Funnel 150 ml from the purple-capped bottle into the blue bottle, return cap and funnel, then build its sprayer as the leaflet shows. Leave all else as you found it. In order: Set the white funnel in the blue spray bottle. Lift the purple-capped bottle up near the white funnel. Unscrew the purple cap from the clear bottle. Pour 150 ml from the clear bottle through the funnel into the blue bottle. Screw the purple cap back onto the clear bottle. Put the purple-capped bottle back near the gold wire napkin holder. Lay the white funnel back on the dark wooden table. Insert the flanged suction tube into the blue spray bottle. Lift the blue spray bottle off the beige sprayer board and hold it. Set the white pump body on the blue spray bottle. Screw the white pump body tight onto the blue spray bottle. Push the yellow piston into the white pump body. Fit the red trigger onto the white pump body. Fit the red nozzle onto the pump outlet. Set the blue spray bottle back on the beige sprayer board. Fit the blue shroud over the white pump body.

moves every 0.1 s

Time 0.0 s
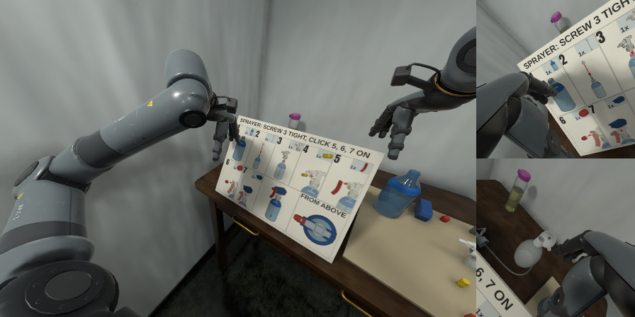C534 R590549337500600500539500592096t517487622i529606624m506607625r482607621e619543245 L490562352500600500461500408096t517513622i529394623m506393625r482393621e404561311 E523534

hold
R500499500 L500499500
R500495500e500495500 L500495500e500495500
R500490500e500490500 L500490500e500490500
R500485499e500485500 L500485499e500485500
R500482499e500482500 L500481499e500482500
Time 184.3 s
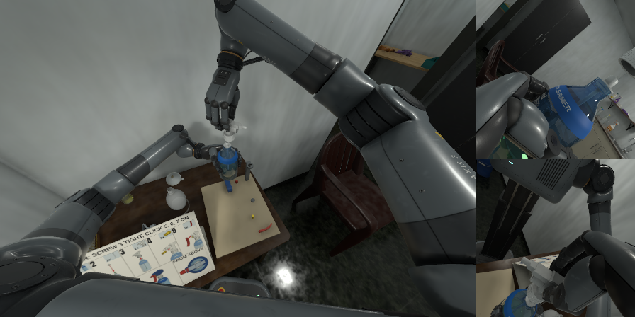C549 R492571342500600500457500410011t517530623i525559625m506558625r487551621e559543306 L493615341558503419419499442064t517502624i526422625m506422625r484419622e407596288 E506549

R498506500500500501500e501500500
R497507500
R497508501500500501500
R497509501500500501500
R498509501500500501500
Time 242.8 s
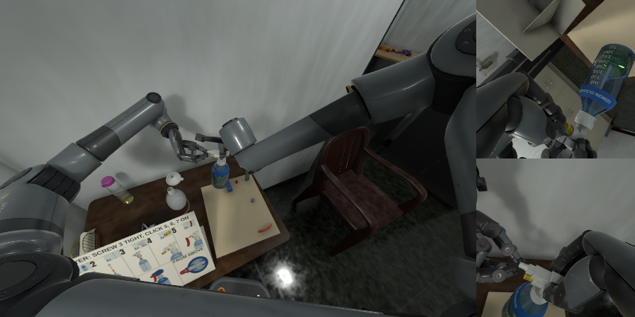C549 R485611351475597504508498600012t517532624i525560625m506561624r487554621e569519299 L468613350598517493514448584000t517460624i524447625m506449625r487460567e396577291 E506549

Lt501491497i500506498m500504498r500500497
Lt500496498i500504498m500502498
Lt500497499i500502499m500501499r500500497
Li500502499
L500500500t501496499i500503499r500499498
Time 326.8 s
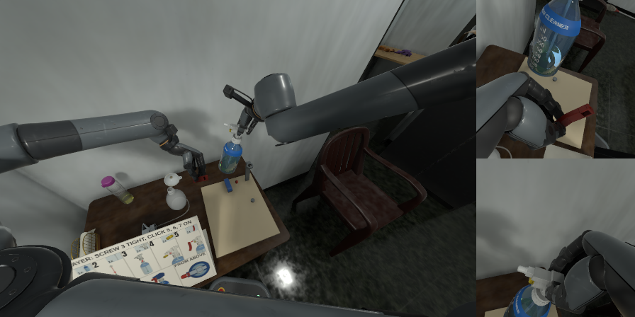C549 R500585353459591506521503598011t515534623i525561625m506563625r487554621e585505283 L463620329528561426444448436000t517461623i524443624m506446624r487458557e384548281 E506549

R473517483500484505500 L495496504485497489500
R473526483500483505500 L497496504484498489500
R476533481500483505500 L498496504484498489500
R482539481501483505500e508537518 L499496503484499490500
R487541482501484506500e510542516 L500497503485499490500
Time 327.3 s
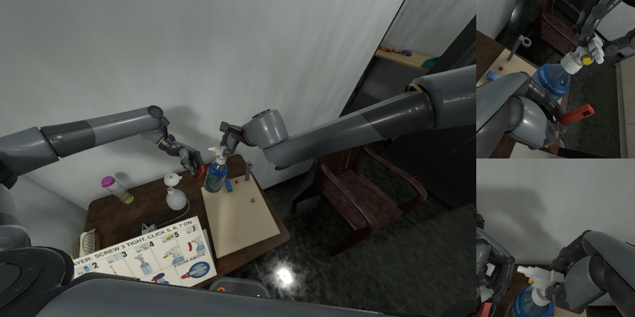C549 R487602343453588493489502599011t515534623i525561625m506563625r487554621e588518291 L462616330540531414435443450000t517461623i524443624m506446624r487458557e387556285 E506549

R494536485500488505500e511539511 L500497503485499490500
R499527489499491503500 L501497503485499490500
R501514494500495502500 L501498502487500492500
R501505497 L501499501490500494500t504473487r500499500e506516504
Rr500500501
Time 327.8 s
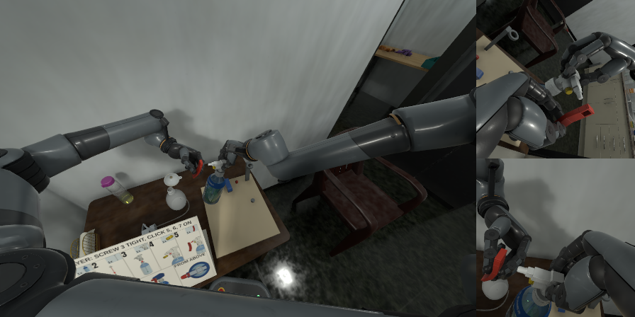C549 R486612339451586488478502598011t515534623i525561625m506563625r487553621e591530294 L463614331544504410427444462000t517461623i524443624m506446624r486457556e391564289 E506549

R500499499
L499499500500500500500
Rr500502500
hold
hold
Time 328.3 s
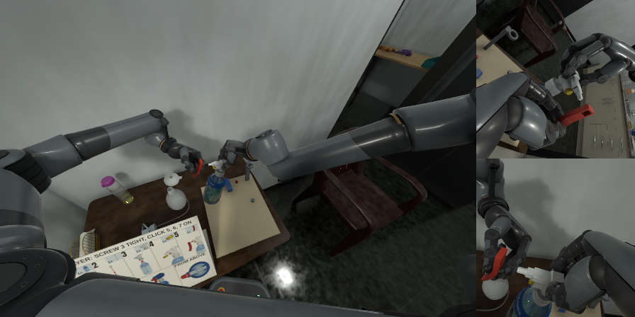C549 R486611339450586488479502598011t515534623i525561625m506563625r487555621e591530294 L463614332544504410427444462000t517461623i524443624m506446624r486457557e391565290 E506549

Rr500498499
Rr500496499
hold
Rr500499500
Rr500502501 L501500499
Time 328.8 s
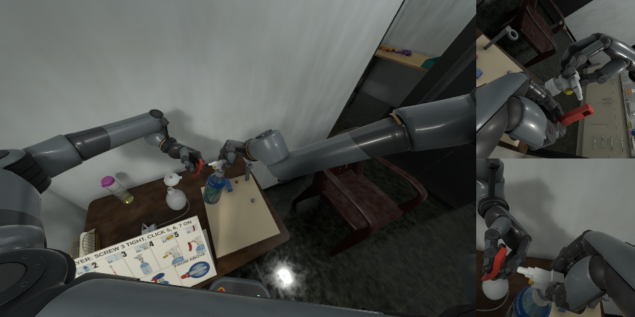C549 R486611339451586488479502598011t515534623i525561625m506563625r487554621e591530294 L463614332544504410427444462000t517461623i524443624m506446624r486457557e391565290 E506549

L503502498500498500500e497504495
L506504498500495500500e495507492
L509505498500493500500e494509490
L510506498500493499500e495511490
L510505500e500509497
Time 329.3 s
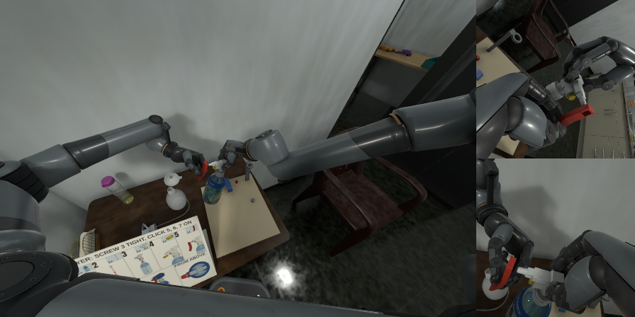C549 R486612339451586488479502598011t515534623i525561625m506563625r487555622e592531294 L467617331552504415430444455000t517461623i524443624m506446624r486457557e389569286 E506549

L509504503e503509500
L508503504e504506503
Rt507529487r500499499 L506502503e503503502
hold
hold
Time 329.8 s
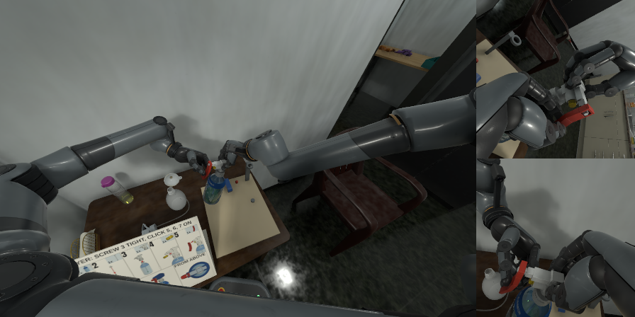C549 R486612339450586487479502598011t515534623i525561625m506563625r487554621e591531294 L470618333552504415430444455000t517461623i524443624m506446624r486457557e391572287 E506549

Rr500498499
hold
hold
hold
hold
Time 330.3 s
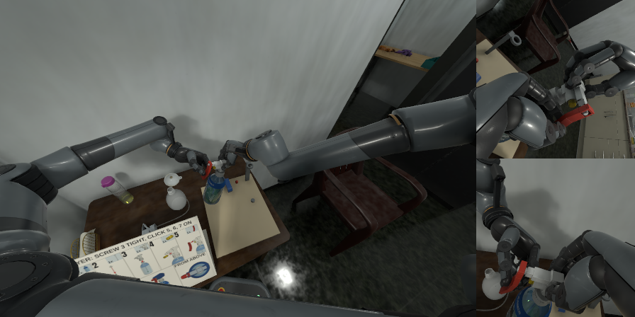C549 R486612339450586487479502598011t515534623i525561625m506563625r487553621e591531294 L470618332552504415430444455000t517461623i524443624m506446624r486457557e391571287 E506549

hold
hold
hold
hold
hold
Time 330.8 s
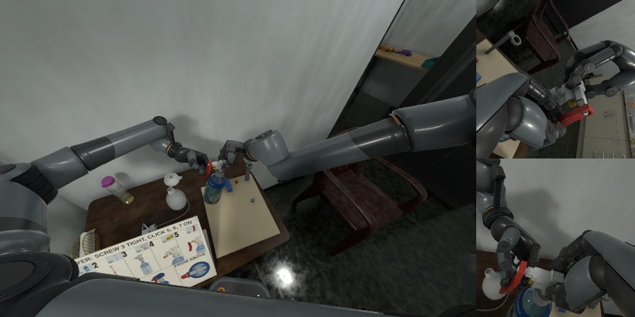C549 R486612339451586488479502598011t515534623i525561625m506563625r487553621e592531294 L470618333552504415430444455000t517461623i524443624m506446624r486457557e391571287 E506549

L501501501500501500500
L502501501
L503502502501501499500
L503502502
L504501502500501500500
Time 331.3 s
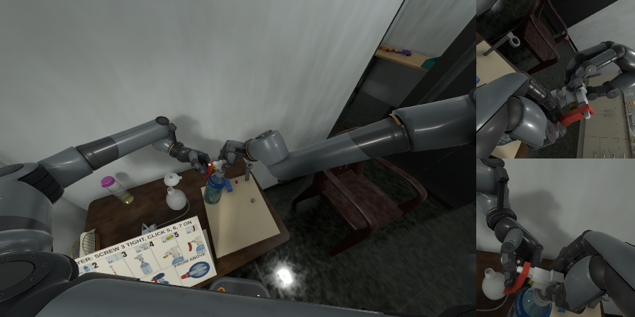C549 R486612339451586488479502598011t515534623i525561625m506563625r487553621e591531294 L471619334551504414429445456000t517461623i524443624m506446624r486457557e392573288 E506549

L504501501
L503501501
hold
hold
hold
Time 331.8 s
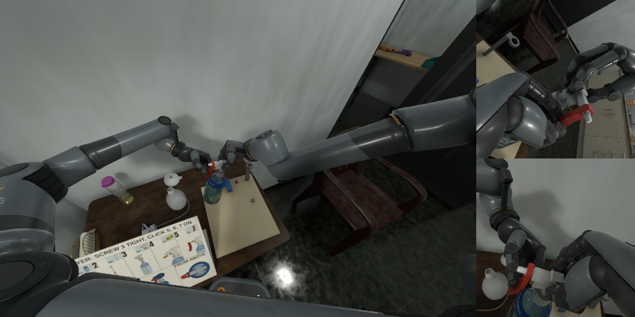C549 R486612339451586488479502598011t515534623i525561625m506563625r487553621e591531294 L472619334550504414429445456000t517461623i524443624m506446624r486457557e393573289 E506549

hold
hold
hold
hold
Lt502481493i499511496m500510495
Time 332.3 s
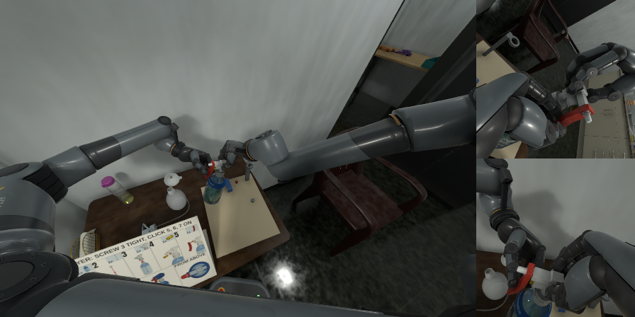C549 R486612339451586488479502598011t515534623i525561625m506563625r487553621e591531294 L472619334550504414429445456000t517461623i524443624m506446624r486457557e393573289 E506549

Lt501494498i500503499m500503499
Lt500501500i500499500m500499500
Lt500501500i500498500m500499500
Rt505529487i498481492r500500501 Lt500501500i500498500m500498500
Lt500502500i500498500m500498500
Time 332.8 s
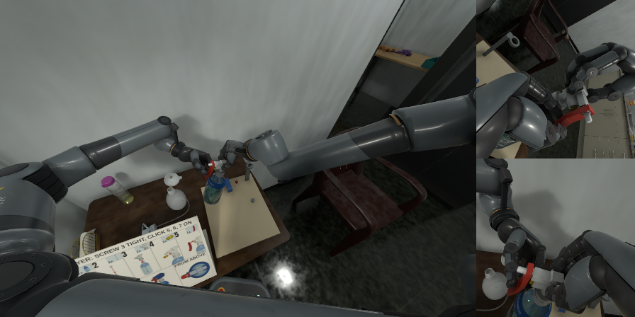C549 R486612339451586488479502598011t515534623i525561625m506563625r487554621e591531294 L472619334550504414429445456004t517463623i525441624m506444625r486457557e393573289 E506549

Lt500506500i501494500m500492500r500501502
Rt506529487r500502500 Lt500507500r500502506
Lt500505500i500497500r500503507
Lr500502507
Rr500496498 L500500501
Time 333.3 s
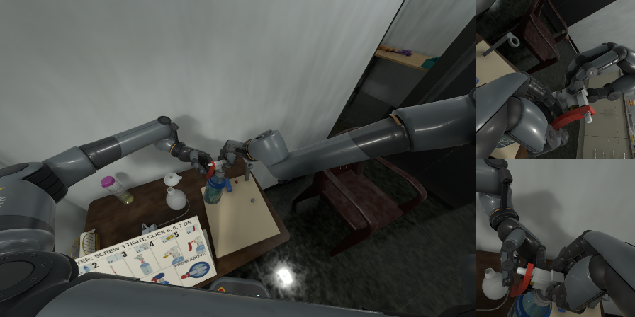C549 R486612339451586488479502598011t515534623i525561625m506563625r487556621e592531294 L472619334550504414429445456016t517470623i525436624m506437625r487460564e393573289 E506549

L497500506r500500503
L493499512
L491499515
L492499513
L496499507
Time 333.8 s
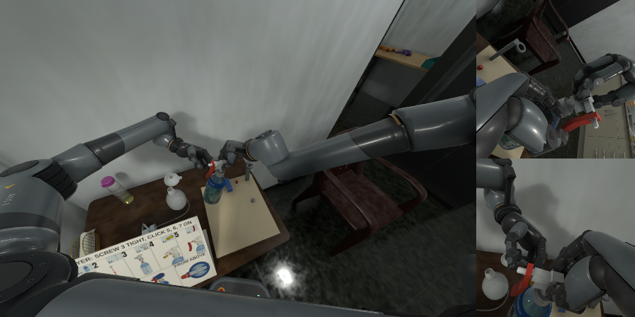C549 R486612339451586488479502598011t515534623i525561625m506563625r487553620e592531294 L468619340550504414429445456017t517470623i525436624m506437625r487460566e396574292 E506549

hold
hold
L499499500t500501500i500499500m500499500
L498496505501499500500t500507500i501494500m500493500
R501499501 L497490511502498499500t500509500i501492500m500492500
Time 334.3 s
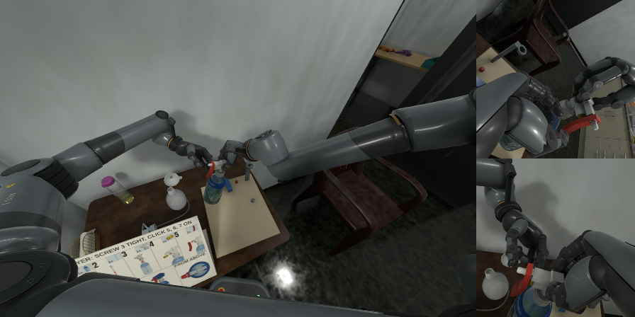C549 R486612339450586488479502598011t515534623i525561625m506563625r487553620e592531294 L468618342551505414429445455023t517473623i525433624m506433625r487460566e397574292 E506549

R503497503500504500500 L500476515506495498500m500493500
R506495505500508500500 L504462517510492497500
R509493506500511500500t507529487r500499500 L505459518513491497500
R512491509500515500500 L505462521513490497500e491491493
R514489512500517500500 L504469524513489497500
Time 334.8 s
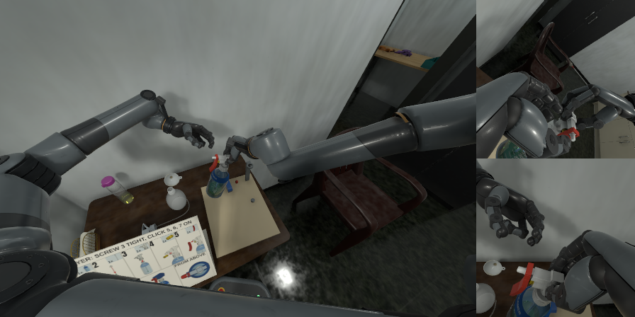C549 R491608343449586497498502600011t515534623i525561625m506563625r487553621e593530293 L470600353564518425435460435034t517479623i526428624m506428625r487460566e393568291 E506549

R515489515500517500500r500501500 L504475525512489497500
R516489516500516500500 L506480525512490496500
R516489515500516500500e497491498 L509484523513490496500
R516488514501516500500r500498500e497490498 L513488520513490497500
R516488514501517500500 L518491517513490497500
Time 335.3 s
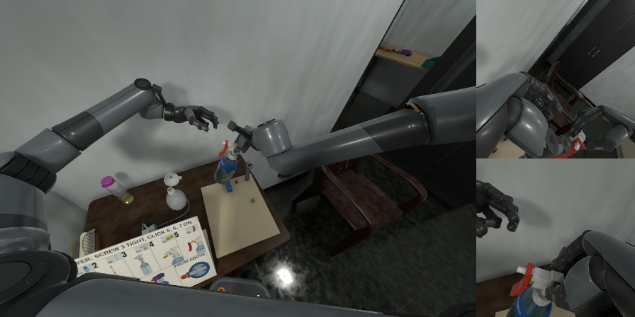C549 R499603352451586513529501596011t515534623i525561625m506563625r487553621e593526291 L475591366578530444448481417034t517479623i526428624m506428625r487460566e392567290 E506549

R516488514500517500500 L525494513512489496500
R515489514500516500500r500502500 L529497509512489496500
R514489514501517499500r500503501 L527499504510492497500
R512490513501516499500e490492503 L523500501507494498500
R509492509500513500500t506529487r500499499 L513500499504496499500
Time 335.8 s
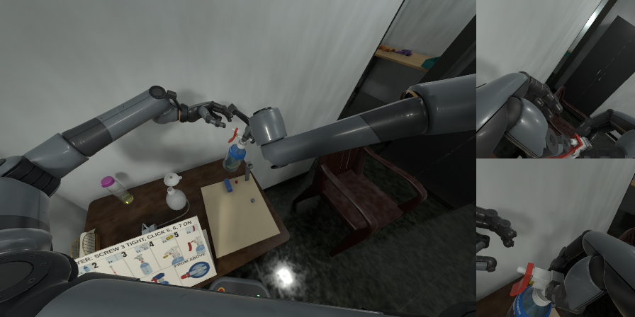C549 R507598360458586528556501583011t515534623i525561625m506563625r487555622e590523292 L488590371586534462460499408034t517479623i526428624m506428625r487460566e392569289 E506549

R506494506500510500500 L504500499
R503497502r500497498
hold
hold
hold
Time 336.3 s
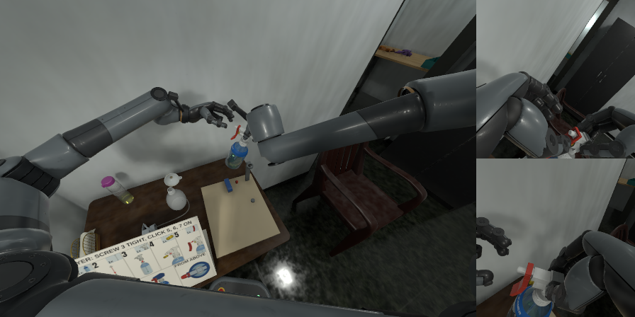C549 R508597361460586530561501579011t515534623i525561625m506563625r487553620e588522292 L489590371586534463461500408034t517479623i526428624m506428625r487460566e392569289 E506549

hold
L500500499
hold
R500499500
hold
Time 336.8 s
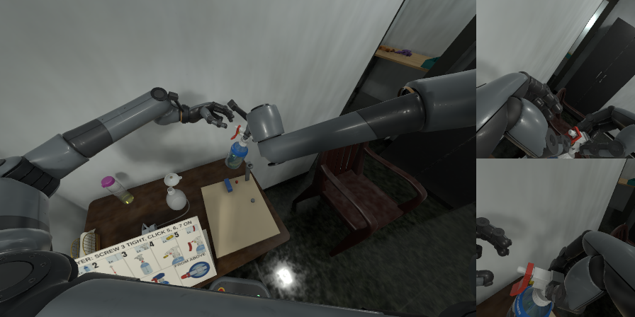C549 R508597361460586530561501579011t515534623i525561625m506563625r487553620e588522292 L489590371586534463461500408034t517479623i526428624m506428625r487460566e392569289 E506549

hold
hold
hold
hold
Rr500500501
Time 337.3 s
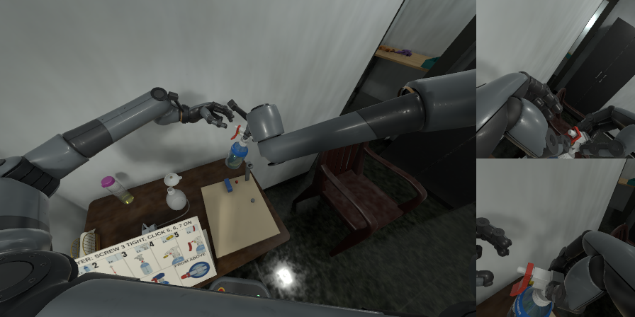C549 R508597361460586530561501579011t515534623i525561625m506563625r487553620e588522292 L489590371586534463461500408034t517479623i526428624m506428625r487460566e392569289 E506549

hold
hold
hold
Rr500501500
L501500499
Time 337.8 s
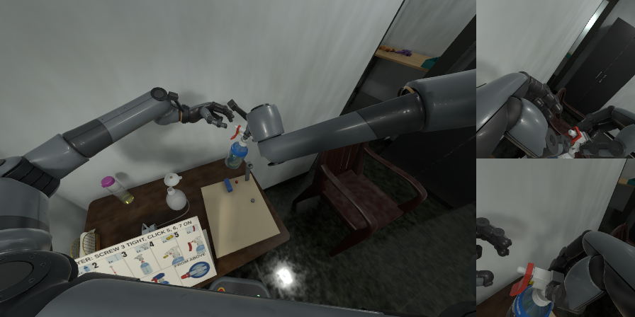C549 R508597361460586530561501579011t515534623i525561625m506563625r487554621e588522292 L489590371586534463461500408034t517479623i526428624m506428625r487460566e392569289 E506549

L503501498
Rr500499499 L505503496
L508504493499500499500
L511505492
L511505492
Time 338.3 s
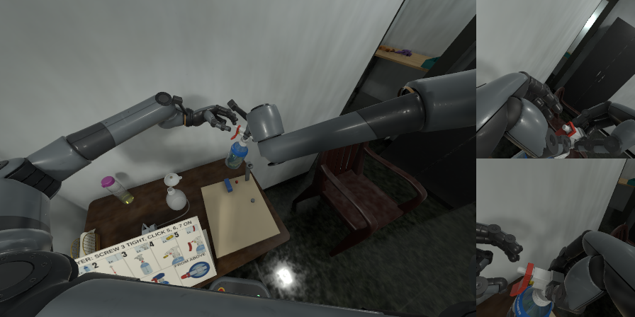C549 R508597361460586530561501579011t515534623i525561625m506563625r487554620e588522292 L493592368587533463461499408034t517479623i526428624m506428625r487460566e392570289 E506549

L511505493
L510504495500500499500e501499502
L510503495
L508502497
L506502497
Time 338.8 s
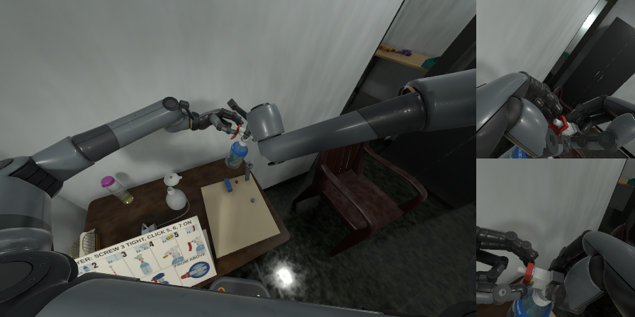C549 R508596361460586530561501579011t515534623i525561625m506563625r487554620e588522292 L498594366587532463461500408034t517479623i526428624m506428625r487460566e393570290 E506549

hold
hold
hold
hold
L499499500t500497500i500503500m500504500
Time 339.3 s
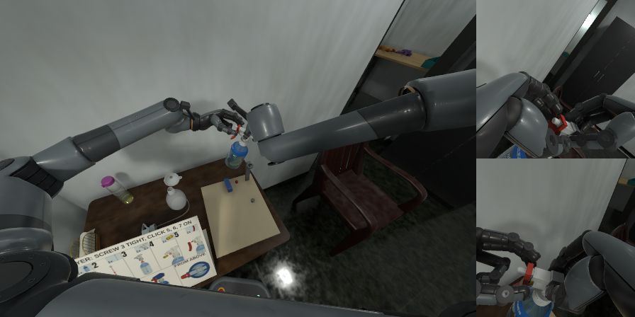C549 R508596361460586530561501579011t515534623i525561625m506563625r487554620e588522292 L498594365587532463461500408034t517479623i526428624m506428625r487460566e393570290 E506549

L498499500t500495500i500504500m500506500
L499499500i500504500
Lt500496500i500504500m500506499
Lt500497500i500504500m500506499
Lt500497500i500504500m500505500
